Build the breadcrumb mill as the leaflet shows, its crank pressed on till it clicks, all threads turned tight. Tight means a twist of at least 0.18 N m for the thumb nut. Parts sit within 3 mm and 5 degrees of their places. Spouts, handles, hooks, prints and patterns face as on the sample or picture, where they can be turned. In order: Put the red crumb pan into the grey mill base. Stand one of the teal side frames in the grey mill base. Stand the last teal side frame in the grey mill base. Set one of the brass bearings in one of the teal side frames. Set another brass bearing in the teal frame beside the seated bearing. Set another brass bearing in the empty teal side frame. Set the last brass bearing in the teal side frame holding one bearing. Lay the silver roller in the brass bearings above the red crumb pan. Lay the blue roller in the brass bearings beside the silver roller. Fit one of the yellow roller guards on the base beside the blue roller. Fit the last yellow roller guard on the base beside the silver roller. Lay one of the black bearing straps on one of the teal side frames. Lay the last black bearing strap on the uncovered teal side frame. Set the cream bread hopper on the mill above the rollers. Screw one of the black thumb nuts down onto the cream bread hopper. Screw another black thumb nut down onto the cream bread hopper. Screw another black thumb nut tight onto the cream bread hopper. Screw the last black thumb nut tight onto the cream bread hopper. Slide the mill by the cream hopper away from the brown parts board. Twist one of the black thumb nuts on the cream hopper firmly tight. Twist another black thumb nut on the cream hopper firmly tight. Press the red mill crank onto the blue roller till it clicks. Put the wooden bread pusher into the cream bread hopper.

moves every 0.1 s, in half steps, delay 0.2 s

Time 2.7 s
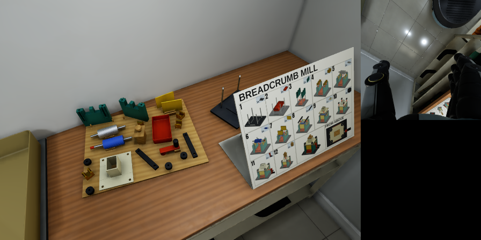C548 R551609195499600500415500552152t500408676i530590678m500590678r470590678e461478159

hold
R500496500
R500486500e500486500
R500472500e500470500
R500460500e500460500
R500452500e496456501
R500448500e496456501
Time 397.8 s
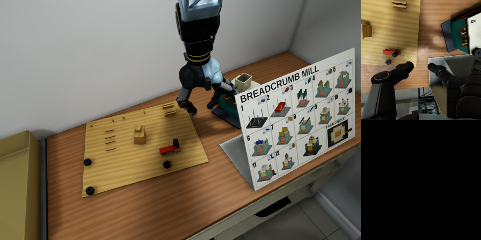C548 R511619367505600501596495529035t500470676i530624657m500528678r470624657e522461292

R417566426499502502500
R420562430499502502500
R433556440499502502500
R446548450
R461538465502502501500
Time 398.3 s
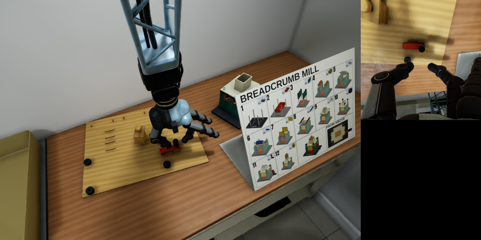C548 R489636347504600501596496526035t500470676i530624657m500528678r470624657e507471285

R475530478
R489522491
R498514499499500502500
R502506501
hold
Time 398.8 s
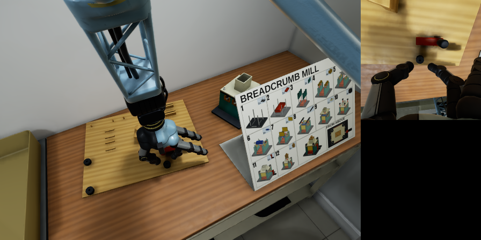C548 R481646341504600501597496525035t500470676i530624657m500528678r470624657e499478282

hold
hold
hold
R499510502
R501520503498500499500
R501528503
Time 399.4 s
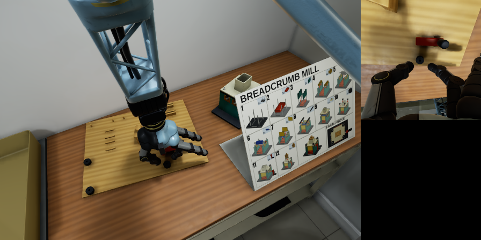C548 R481646341504600501597496525035t500470676i530624657m500528678r470624657e500478283

R501532503
R499526502
R500516500
R500506500
hold
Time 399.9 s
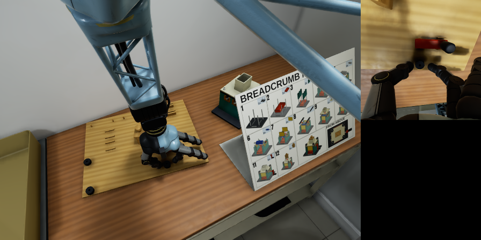C548 R481653341504600500597496525035t500470676i530624657m500528678r470624657e497483287

hold
R502500501501500498500
R502502501
R500504500
R500506500502498501500
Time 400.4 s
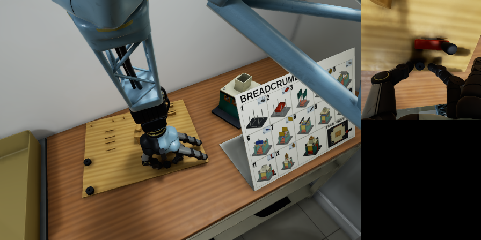C548 R482654341505600501597495525035t500470676i530624657m500528678r470624657e497484287

R500506500
R500500500500500500500
hold
hold
hold
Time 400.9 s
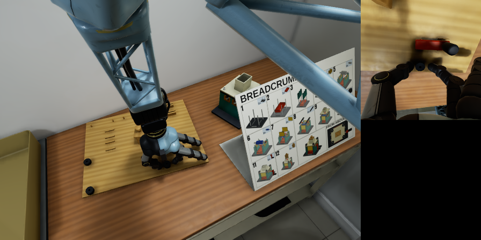C548 R481654341504600501596496526034t500470675i530624657m500528678r470624657e496484287

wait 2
Rt500502500m500498500
Rt500504500m500496500
hold
Rt500504500m500496500
Rt500504500m500496500
Rt500504500m500496500
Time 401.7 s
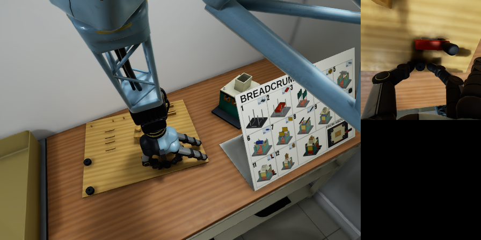C548 R481654341505600501596495526029t500473675i530624657m500525678r470624657e496484287

Rt500504500m500496500
Rt500501500m500498500
Rt500503499i500498502m500493498r500497503
Rt500507497i500493506m500487495r500493506
Rt500508497m500486494
Rt500510497i500492507m500486495r500492506
